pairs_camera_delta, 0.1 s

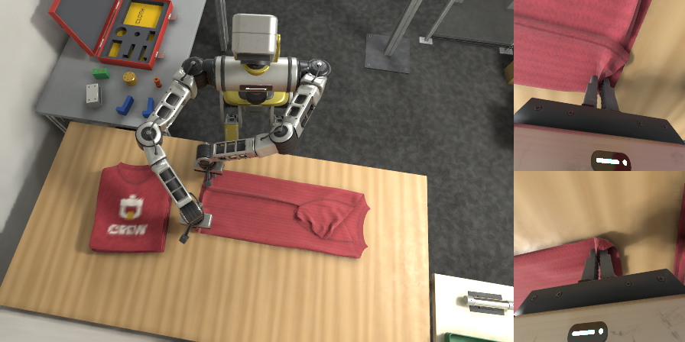R -220 213 1319, 0 37 93, -99 -15 6, 6. L -186 15 1398, 0 37 93, -99 -16 6, 8. Base. Camera 2104, 1 -37 -93

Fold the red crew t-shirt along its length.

R: position x=-2 y=+0 z=+2 rotation rx=+0.2 ry=-0.2 rz=+0.1 grip=-1 | L: position x=-1 y=+0 z=+1 rotation rx=+0.2 ry=-0.1 rz=+0.1 grip=-1 | base forward=+0 left=+0 turn_left=+0.0
